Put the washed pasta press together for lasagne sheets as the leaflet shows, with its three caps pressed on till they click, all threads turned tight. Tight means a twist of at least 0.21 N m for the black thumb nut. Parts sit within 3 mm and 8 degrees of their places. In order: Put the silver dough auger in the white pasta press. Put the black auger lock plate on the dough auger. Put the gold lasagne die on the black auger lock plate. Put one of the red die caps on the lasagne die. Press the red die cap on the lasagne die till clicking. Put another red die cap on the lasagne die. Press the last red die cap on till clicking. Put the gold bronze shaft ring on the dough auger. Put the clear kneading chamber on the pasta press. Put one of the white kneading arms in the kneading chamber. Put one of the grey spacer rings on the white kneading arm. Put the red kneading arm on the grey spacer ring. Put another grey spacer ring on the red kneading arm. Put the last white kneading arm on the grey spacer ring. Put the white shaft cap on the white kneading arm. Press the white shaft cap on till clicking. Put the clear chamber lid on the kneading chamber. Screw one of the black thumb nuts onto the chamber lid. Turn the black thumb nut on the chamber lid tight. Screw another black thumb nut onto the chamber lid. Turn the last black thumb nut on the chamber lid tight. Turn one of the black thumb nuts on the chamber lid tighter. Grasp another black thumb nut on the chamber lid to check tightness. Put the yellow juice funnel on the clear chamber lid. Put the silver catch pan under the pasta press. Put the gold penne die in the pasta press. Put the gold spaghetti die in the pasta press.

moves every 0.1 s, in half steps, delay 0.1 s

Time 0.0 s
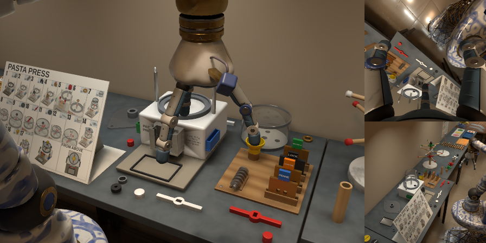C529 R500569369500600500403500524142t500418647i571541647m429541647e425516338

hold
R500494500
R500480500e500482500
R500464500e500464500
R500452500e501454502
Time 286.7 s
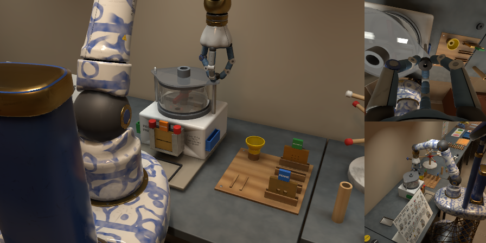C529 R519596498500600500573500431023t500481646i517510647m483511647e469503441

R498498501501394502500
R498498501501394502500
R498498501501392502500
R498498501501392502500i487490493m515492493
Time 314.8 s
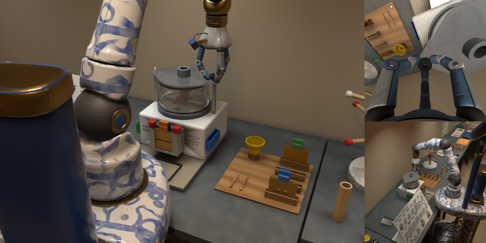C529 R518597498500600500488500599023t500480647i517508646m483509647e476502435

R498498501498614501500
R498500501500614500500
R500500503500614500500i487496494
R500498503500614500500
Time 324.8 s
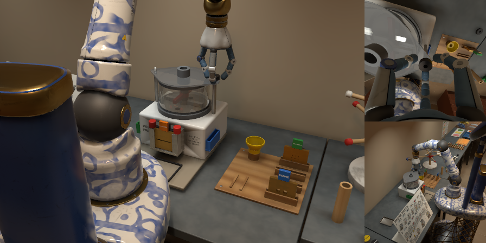C529 R519597498500600500584500446037t500474646i523513646m477514646e470503441

R499500498501384502500
R499500498501386502500
R498500501501384502500
R498498501500386500500
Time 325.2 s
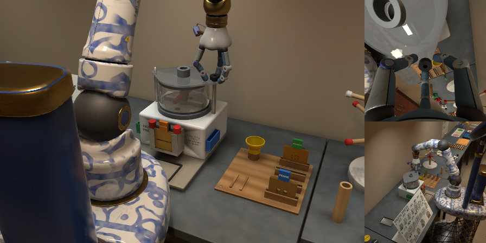C529 R519597498500600500599500517037t500474646i523514647m477513646e471503439

R497498500500386500500i500496500
R493500498501384502500i502492500
R492500499501382502500i505488500
R490498497500384500500i508486500
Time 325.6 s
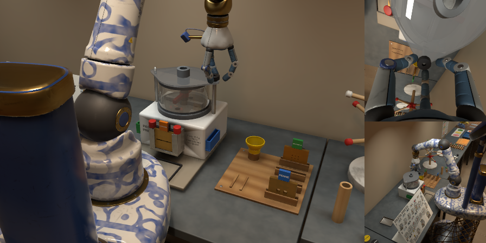C529 R519597498500600500545500589037t500474646i519518646m477513646e474502437

R499500498500384500500i503496500
R502500499500384500500i500501500
R502500499500384500500
R502498499500386500500e520502490
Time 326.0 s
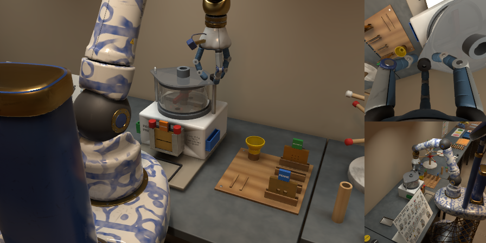C529 R518597498500600500473500596037t500474646i523511646m477513646e476502435

R503500500500386500500
R503500500501384502500t500502500i498500500m501499500
R500500500500384500500t500504500i496499500m503498500
R500500500500392500500t500504500
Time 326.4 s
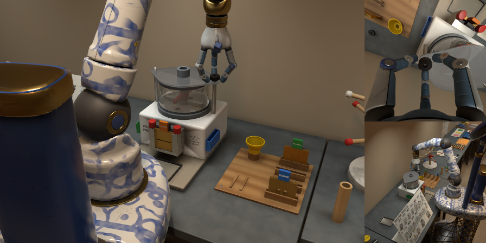C529 R519597498500600500411500545036t500474646i522513646m477513646e480503433

R500500500500430500500t500504500i497498500m503498500
Rt500504500i497498500m504498500
R500500500500496500500t500504500i499499500
R500500500500508500500t500499500i501500500m504498500
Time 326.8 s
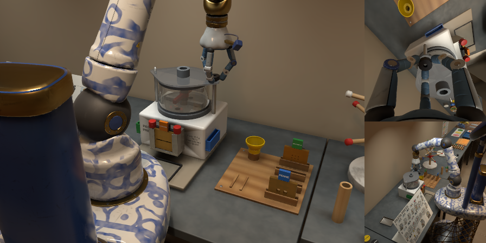C529 R519597498500600500400500495027t500479647i519511647m481511646e481503432

R500500500500548500500t500501500i500499500m500501500
R499500498500590500500t500507497i492495497m506496497
R497500500500610500500t500512495i486492493m512491493
R497500500500616500500t500517492i482490490m517487490
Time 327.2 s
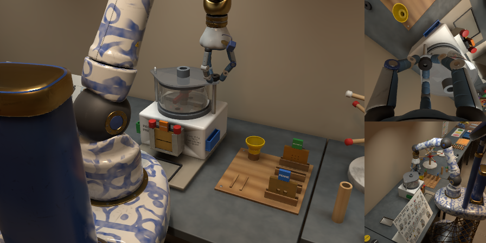C529 R518597498500600500404500526026t500479647i518510646m483512646e480503433

R497498500500616500500
R498498501498616501500
R498498501498614501500i486490492
R498498501500614500500
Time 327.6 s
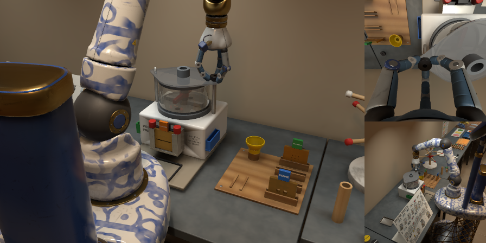C529 R518597498500600500465500594023t500480646i516510645m483510646e477502435

R497498500500616500500
R498498501500616500500
R498498501500616500500
R498498501500616500500t500515493i486489492m516487491
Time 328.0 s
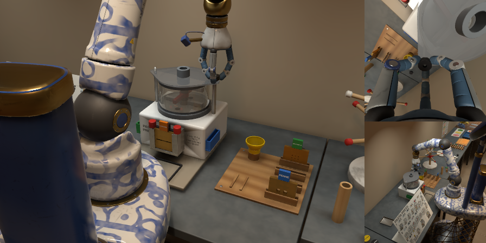C529 R519597498500600500536500593023t500480646i516510645m483511646e475502437

R494500505500618500500i482489490m511487492
R489500511500610500500t500517492i477490489m511491492
R493500508500570500500i482489490m517493490
R496500505501528502500t500515493i487485492m520495490
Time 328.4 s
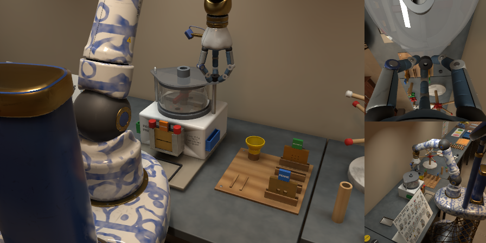C529 R519597497501600500595500531023t500480647i516513646m483507645e472502439

hold
Ri488484491m520494489
R496500508t500511495i490488494m515495492
Rt500504498i496496498m505498498
Rt500499500i500501500m499500500
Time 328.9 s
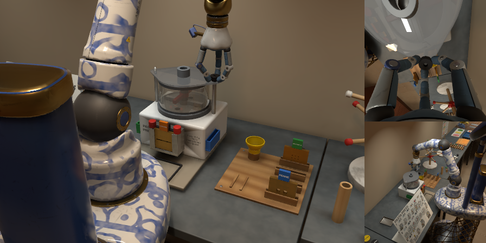C529 R519597497500600500597500525023t500480647i517513646m484507645e472502439

Rt500499500i501501500m500501500
Rt500498500i503500500m500501500
Rt500497500i503501500
Rt500496500i504502500m500502499
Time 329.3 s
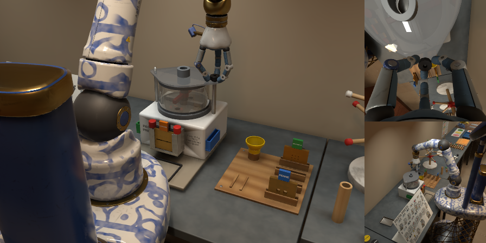C529 R518597498500600500597500526029t500478647i518514646m479509646e472502439

hold
R500502500500498500500i501501500
R500500500500490500500
R500498500500484500500t500503500i500497500m498503501
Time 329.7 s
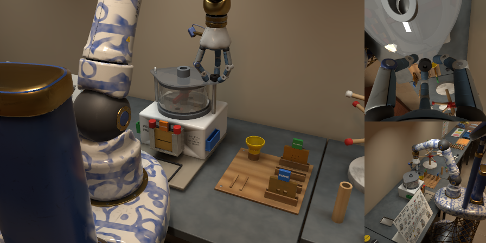C529 R518597498500600500596500527034t500475647i520515646m478511645e472503439

R500498500500486500500t500505500i498495500
Rt500505500
Rt500505500i497497501m499501501
R500500500t500505500i497498500
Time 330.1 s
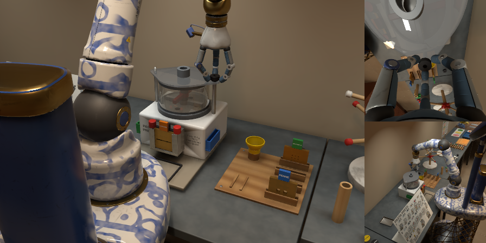C529 R518597498500600500594500534030t500480647i519511646m477513646e472502439

Rt500499500i496498500
R502500499500502500500t500499500i496497500
R502500499500508500500t500507497i494496497m507496497
R500500500500516500500t500517492i484491490m518490491
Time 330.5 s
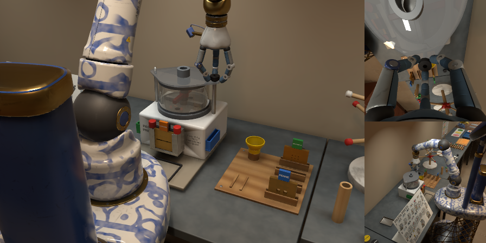C529 R518597498500600500595500532027t500480647i517509647m478513646e472502439

R500500500500520500500t500524487i474486482m526485485
R502500499500522500500t500523487i473485481m524486485
R502498499499522498500t500522488i475486482m523486486
R502498499499520498500t500524486i472485479m526484483
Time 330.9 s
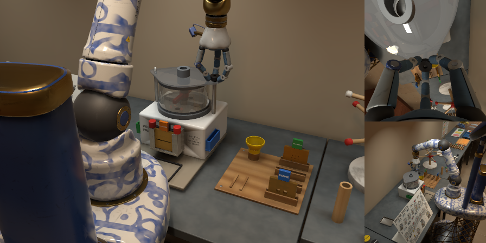C529 R518597498500600500598500519021t500483646i515508646m481512645e472503439

R502498499500518500500t500526484i468484476m528482480
R502498499500514500500t500527483i467483474m530481478
R502498499500508500500
R503498498500504500500m530480479
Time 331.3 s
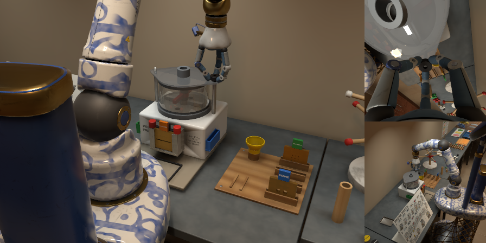C529 R518597498500600500600500508021t500484645i515508645m481512644e471503439

hold
hold
R502498499500516500500
R502498499500534500500
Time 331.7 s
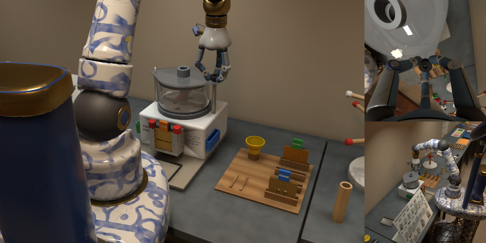C529 R518597498500600500600500503021t500484645i515508645m481512645e471503439

R502498499500540500500
R502498499500538500500
R502498499499534498500
R500498497499528498500
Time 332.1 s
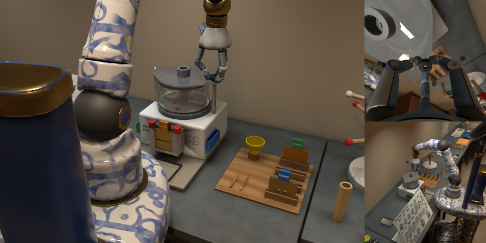C529 R518597498500600500597500476021t500484645i515508645m481512645e471503440

R500498497500516500500i467484475
Rt500527484m529479478
hold
hold
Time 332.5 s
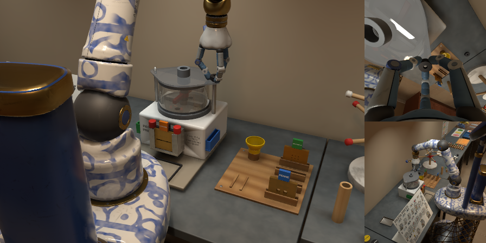C529 R518597498500600500595500469021t500484646i515508645m481511645e470503440

R500498497500516500500
R500498497500534500500
R500498497500540500500
R500498497500538500500
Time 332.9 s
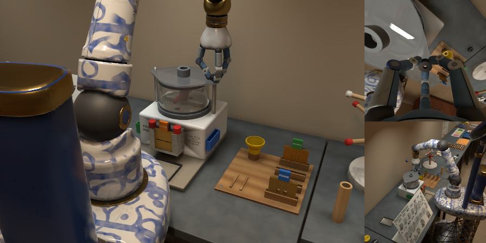C529 R519597498500600501588500452021t500484646i515508645m481511645e470503441

R500498497497532500500
R499498496497528500500
R499498496500516500500
hold
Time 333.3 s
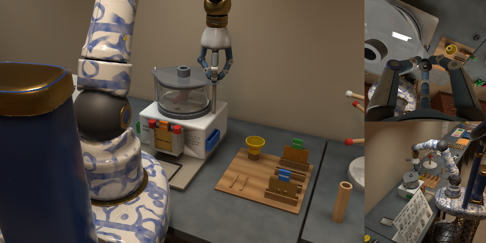C529 R519597498500600500577500436021t500484646i515508645m481511645e469503441

hold
R498498497500518500500
R498498497500534500500
R498498497497540500500
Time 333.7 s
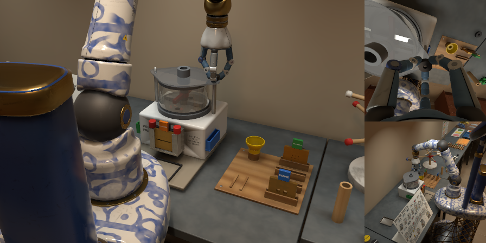C529 R519597498500600501569501427021t500484646i515508645m481511645e469503441

R498498497497538500500
R498498497500534500500
R498498497500528500500
R498498497500516500500
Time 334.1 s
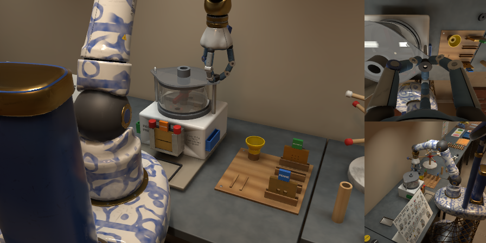C529 R519597498500600500549500413021t500484646i515508645m481511645e468503442

hold
Ri467485475m529479478
hold
R498498497498504501500
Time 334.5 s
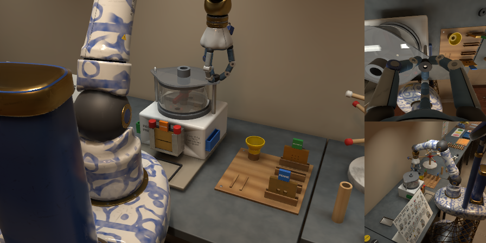C529 R519597498500600501547500412021t500484646i515508645m481511645e468503442

R498498497498518501500
R498498497500532500500
R496498498500538500500
R496498498498538501500
